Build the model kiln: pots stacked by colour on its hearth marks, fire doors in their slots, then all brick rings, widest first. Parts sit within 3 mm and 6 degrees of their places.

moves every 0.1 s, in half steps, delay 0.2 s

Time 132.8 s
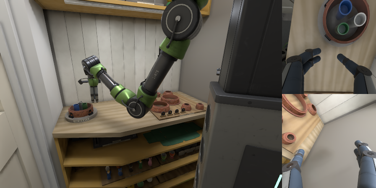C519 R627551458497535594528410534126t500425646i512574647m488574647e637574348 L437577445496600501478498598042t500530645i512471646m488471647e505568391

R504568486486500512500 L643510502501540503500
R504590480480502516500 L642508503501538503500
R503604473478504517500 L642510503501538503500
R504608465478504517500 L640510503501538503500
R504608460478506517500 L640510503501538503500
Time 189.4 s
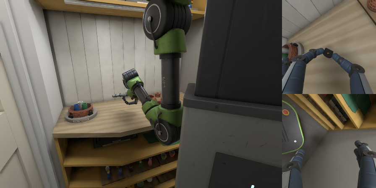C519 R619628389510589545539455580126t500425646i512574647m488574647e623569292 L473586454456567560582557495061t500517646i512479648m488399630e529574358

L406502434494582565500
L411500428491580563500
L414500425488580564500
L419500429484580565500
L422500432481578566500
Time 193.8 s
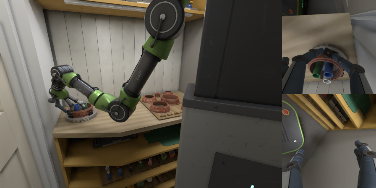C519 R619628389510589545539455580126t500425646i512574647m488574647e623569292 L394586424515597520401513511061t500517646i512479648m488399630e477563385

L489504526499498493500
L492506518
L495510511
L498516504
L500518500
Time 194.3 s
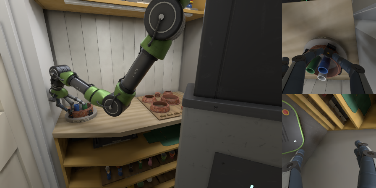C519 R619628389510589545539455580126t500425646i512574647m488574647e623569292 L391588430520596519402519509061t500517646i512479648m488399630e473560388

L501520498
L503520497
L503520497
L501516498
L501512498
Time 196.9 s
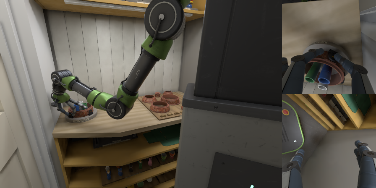C519 R619628389510589545539455580126t500425646i512574647m488574647e623569292 L394593428521596520402519509068t500522646i512478647m488396628e477562386

L497472488
L495454485
L495446485
L497460488
L499478493
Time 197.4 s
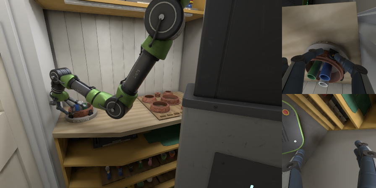C519 R619628389510589545539455580126t500425646i512574647m488574647e623569292 L394588426521596520402519509068t500522646i512478647m488396628e475561386

hold
hold
hold
hold
hold
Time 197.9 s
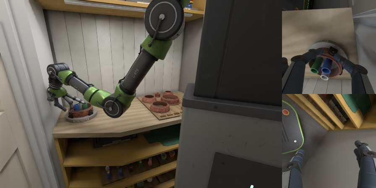C519 R619628389510589545539455580126t500425646i512574647m488574647e623569292 L393584425521596520402520509068t500522646i512478647m488396628e474561386

hold
L510482502m500524516
L525468508m500541519
L559462520499502502500m500538516
L593470533
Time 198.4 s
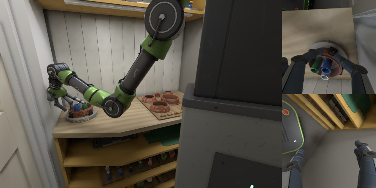C519 R619628389510589545539455580126t500425646i512574647m488574647e623569292 L394583425521596520402520509063t500522646i512478647m488406636e474561386

L617484541498506504500m500514501
L627494545498508506500m500511500
L630500546497510507500m500511500
L630502546498512510500m500511500
L631504544497514512500m500511500
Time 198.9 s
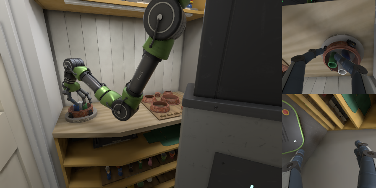C519 R619628389510589545539455580126t500425646i512574647m488574647e623569292 L415579433518597518402516512044t500522646i512478647m488444647e489568387

L631504544497516512500m500511500
L631502544497516512500m500511500
L630502546497516512500m500512500
L630502546499516513500m500512500
L630504546500516511500m500512500
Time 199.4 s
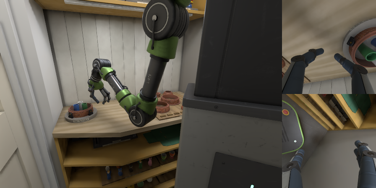C519 R619628389510589545539455580126t500425646i512574647m488574647e623569292 L443580443511598514403507523036t500522646i512478647m488459647e507573383

L631504544500516511500m500512500
L631504544500516511500t500499499i500501499m500501499
L631502544499516513500t500495498i500504499m500501499
L630502546501516513500t500500499i500501500m500506500
L628502545501516513500t500501500
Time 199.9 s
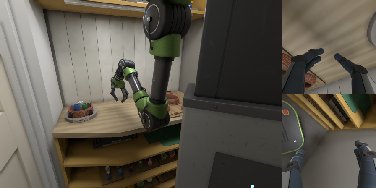C519 R619628389510589545539455580126t500425646i512574647m488574647e623569292 L471581454502599512406498534029t500522646i512479646m488472647e518575377

L628504545502516512500i500498501
L629504544502516512500i500499500
L631504544502516512500
L631504544502516512500
L630504546502516512500
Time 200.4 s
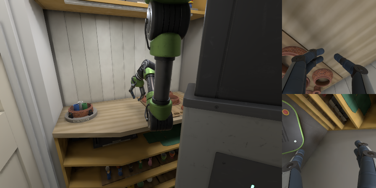C519 R619628389510589545539455580126t500425646i512574647m488574647e623569292 L499581464493599513411488545026t500522645i512479647m488479647e521575377

L628504545502516512500
L628504545502516512500
L629504544503516512500
L629502544504516510500
L629502544504516510500
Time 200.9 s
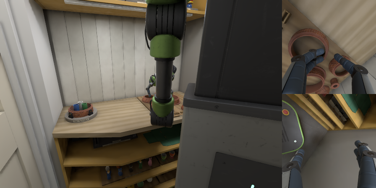C519 R619628389510589545539455580126t500425646i512574647m488574647e623569292 L528583474485598515419479555025t500522645i512479646m488479647e527573386

L629502544502514510500
L628504545503512508500
L627504545502510505500
L617506541503508503500
L604508535
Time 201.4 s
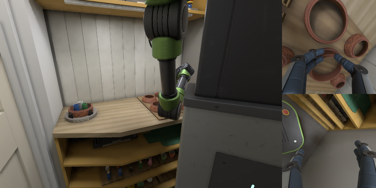C519 R619628389510589545539455580126t500425646i512574647m488574647e623569292 L556584485478596519427471562025t500522645i512479646m488479647e540569397

L576512526502502501500
L548514516
L521512507
hold
hold
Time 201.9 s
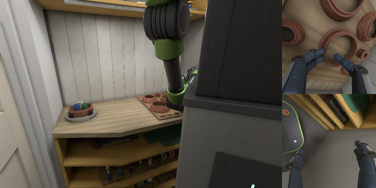C519 R619628389510589545539455580126t500425646i512574647m488574647e623569292 L574586491477595520429469564025t500522645i512479646m488479647e549564404

hold
hold
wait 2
L496498498
hold
hold
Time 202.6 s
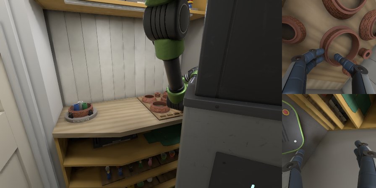C519 R619628389510589545539455580126t500425646i512574647m488574647e623569292 L575587491477595520429470564025t500522645i512479646m488479647e548564404

hold
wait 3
L501518498
L503536499
L503550499
L503548497
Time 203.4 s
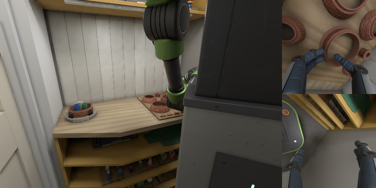C519 R619628389510589545539455580126t500425646i512574647m488574647e623569292 L575590491477595520429470564025t500522645i512479646m488479647e548564403

L502538496
L501528498
L499514497
hold
hold
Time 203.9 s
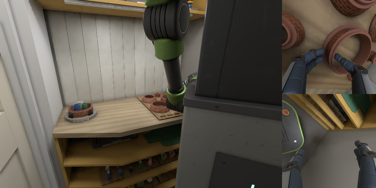C519 R619628389510589545539455580126t500425646i512574647m488574647e623569292 L575597491477595520429470564025t500522645i512479646m488479647e547565402

hold
Lt500497500i500504500m500505500
Lt500496500
Li500505500m500506500
Lt500496500i500505500m500506499
Lt500496500i500505500m500506500
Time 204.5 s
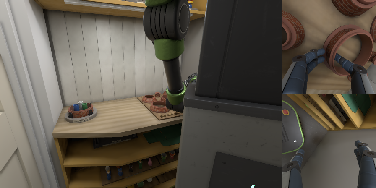C519 R619628389510589545539455580126t500425646i512574647m488574647e623569292 L575598491477595520429470564018t500519645i512483646m488483647e547565402

Lt500496500i500505500m500505500
Lt500501500i500505500m500505500
Li500505500m500505500
Li500505500m500505500
Li500505500m500500499
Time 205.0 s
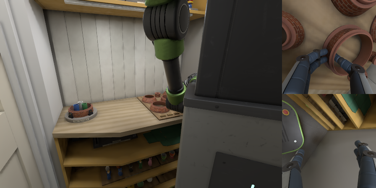C519 R619628389510589545539455580126t500425646i512574647m488574647e623569292 L575598491478595520429470564010t500518645i512490647m488490647e547565402

Li500501500m500502499
Lt500490496i500506497m500508496
Lt500481491i500513493m500515493
Lt500475488i500518490m500520490
L498496499t500477489m500519491
L498484499
L496466498
L486436496
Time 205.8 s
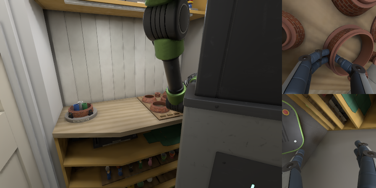C519 R619628389510589545539455580126t500425646i512574647m488574647e623569292 L575598491478595520429470564005t500515644i512493646m488493646e547565402

L470414494
L441408486502496501500
L412418478500492500500
L386440472499484502500
L374458471501478503500
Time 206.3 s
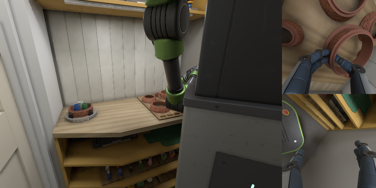C519 R619628389510589545539455580126t500425646i512574647m488574647e623569292 L569583490478596520428471563005t500515644i512493646m488493646e545566402

L370474469501472503500
L367482470501470503500
L368486468501466503500
L368486468501466503500
L368486468501464503500
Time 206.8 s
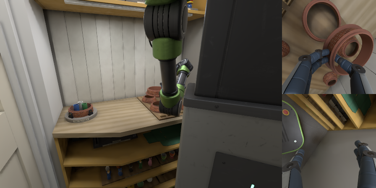C519 R619628389510589545539455580126t500425646i512574647m488574647e623569292 L541576484475596515418471550005t500515644i512493646m488493646e535569398

L367484470501466503500
L367484470501466503500
L368486468500466504500
L368486468500466504500
L370486469501466503500
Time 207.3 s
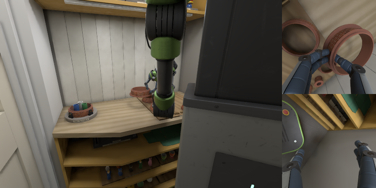C519 R619628389510589545539455580126t500425646i512574647m488574647e623569292 L509574477472596508407471525005t500515644i512493646m488493646e527571396

L368484468501464503500
L368484468499464502500
L367484470498466504500
L369484471500466504500
L369484471500466504500
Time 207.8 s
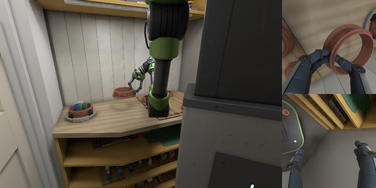C519 R619628389510589545539455580126t500425646i512574647m488574647e623569292 L483571471471596500404471502005t500515644i512493646m488493646e519570399

L370484469501466503500
L368484468501466503500
L368484468499466502500
L368486468498468504500
L369488471500472504500i500516492m500519490
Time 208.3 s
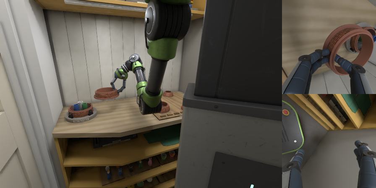C519 R619628389510589545539455580126t500425646i512574647m488574647e623569292 L454569465472596493407471478005t500515644i512493646m488493646e508567404

L370498469500478504500
L374510469501482503500
L394534473
L420550479
L453554487
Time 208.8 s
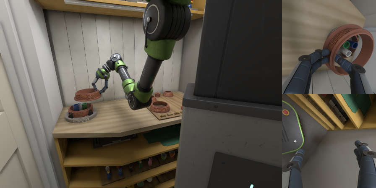C519 R619628389510589545539455580126t500425646i512574647m488574647e623569292 L426569458474596488413471461005t500515644i512493646m488493646e495563408

L479544493
L496526498
hold
L503498499
hold
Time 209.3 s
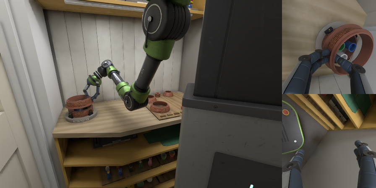C519 R619628389510589545539455580126t500425646i512574647m488574647e623569292 L417579456474596488413471460005t500515644i512493646m488493646e494564406

L502494496498500504500
hold
hold
hold
L501496498
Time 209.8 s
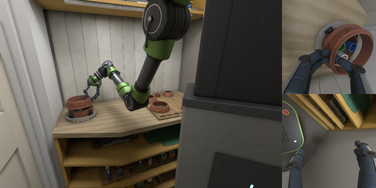C519 R619628389510589545539455580126t500425646i512574647m488574647e623569292 L417579456473595487414470460005t500515644i512493646m488493646e495564405

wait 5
L504494495
hold
hold
hold
Lm500520489
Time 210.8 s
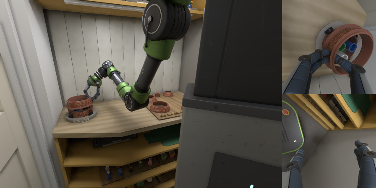C519 R619628389510589545539455580126t500425646i512574647m488574647e623569292 L417579456473595487414470460005t500515644i512493646m488493646e495564405

hold
L503498499
L503508499500498504500
L504520500504498506500
L503524499
L503522499
L501516498
L501510498
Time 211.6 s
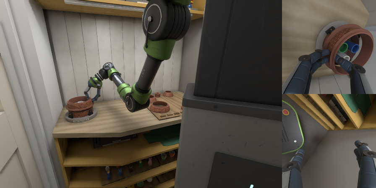C519 R619628389510589545539455580126t500425646i512574647m488574647e623569292 L418583457471595489415469459005t500515644i512493646m488493646e496565404

L502504496
hold
hold
hold
L501498498t500483493i500512495m500516493
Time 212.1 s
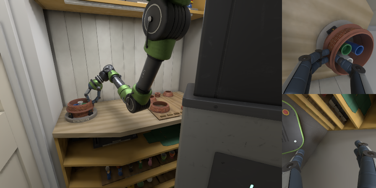C519 R619628389510589545539455580126t500425646i512574647m488574647e623569292 L418586457471595489414469459005t500515644i512493646m488493646e496565403

Lt500494498i500504499m500505498
Lt500501500i500499500m500499500
Lt500502500i500498500m500498500
Lt500503500i500497500m500496500
Lt500503500i500496500m500496500
Lt500507500i500488500m500488500
Lt500505500
Lt500502500
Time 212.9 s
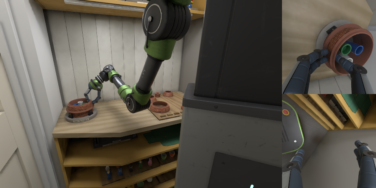C519 R619628389510589545539455580126t500425646i512574647m488574647e623569292 L418586457470595488415468459016t500521645i512488646m488487646e497565403

Lt500498500
L501496498i500499501
L501484498
L500470496
L500456496
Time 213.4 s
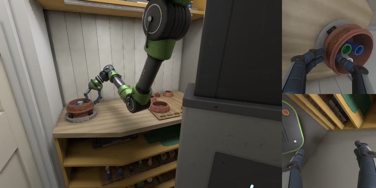C519 R619628389510589545539455580126t500425646i512574647m488574647e623569292 L418585457470595488415468459026t500522645i512479647m488479646e496565403

L504448495
L525442497501502498500
L553444498501504498500
L590462499502514496500
L616486497502524496500
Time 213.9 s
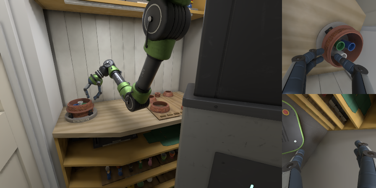C519 R619628389510589545539455580126t500425646i512574647m488574647e623569292 L421575457471595489414469459025t500522645i512479647m488479646e496564405

L628504495501534492500
L627510497502540490500
L621514497500544489500
L618514498500548489500
L616514497500548489500
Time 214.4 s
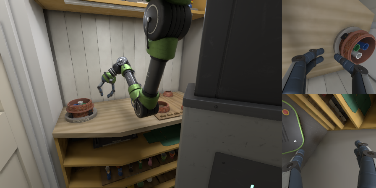C519 R619628389510589545539455580126t500425646i512574647m488574647e623569292 L449575457474597498405474485025t500522645i512479647m488479646e509571395

L616514497500548489500
L616514497498546488500
L616514497498546488500
L616512499497548488500
L616514499497548488500
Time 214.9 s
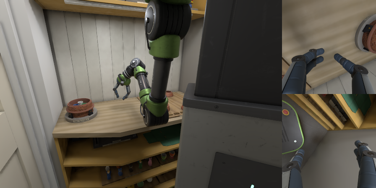C519 R619628389510589545539455580126t500425646i512574647m488574647e623569292 L473578457481598504403481516025t500522645i512479647m488479646e518574382

L616514499497548488500
L616514499496548490500
L616514499494548489500
L616514499493546491500
L616514499493546491500
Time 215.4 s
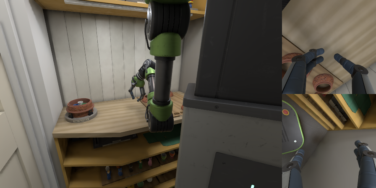C519 R619628389510589545539455580126t500425646i512574647m488574647e623569292 L498581457491599506414489551025t500522645i512479647m488479646e521575373

L617514500493546491500
L621514501493546491500
L624516500492544492500
L621516501494536493500
L611514499495524496500
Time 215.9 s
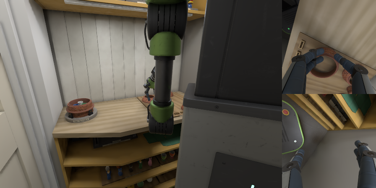C519 R619628389510589545539455580126t500425646i512574647m488574647e623569292 L524584457498600502436497577025t500522645i512479647m488479646e521575371

L587510500497514497500
L561506500
L531504498
L513500499
hold
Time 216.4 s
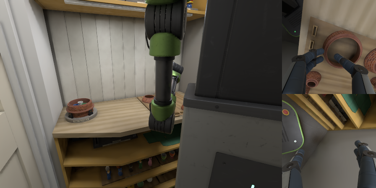C519 R619628389510589545539455580126t500425646i512574647m488574647e623569292 L542587457499600500446500584025t500522645i512479647m488479646e523575374

hold
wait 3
L496500498
hold
hold
hold
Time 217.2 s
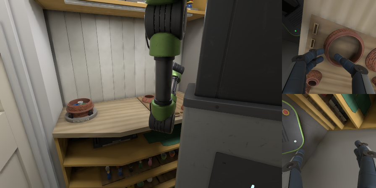C519 R619628389510589545539455580126t500425646i512574647m488574647e623569292 L542587457500600500446500584025t500522645i512479647m488479646e523575374

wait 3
L502518494
L504538491
L505552487
L506554485
L505542489
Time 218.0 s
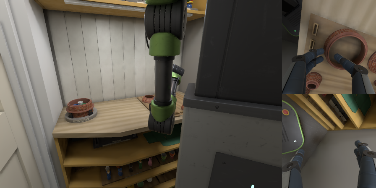C519 R619628389510589545539455580126t500425646i512574647m488574647e623569292 L543592456500600500446500584025t500522645i512479647m488479646e522575371

L504530491
L502514494
hold
hold
hold
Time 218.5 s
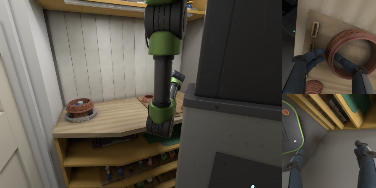C519 R619628389510589545539455580126t500425646i512574647m488574647e623569292 L544598454500600500446500584025t500522645i512479647m488479646e520575367

Lt500497501i500505500m500503501
Li500506500m500504501
Lt500496500m500504500
Lt500495500i500506500m500506500
Lt500494500i500506500m500506500
Li500506500
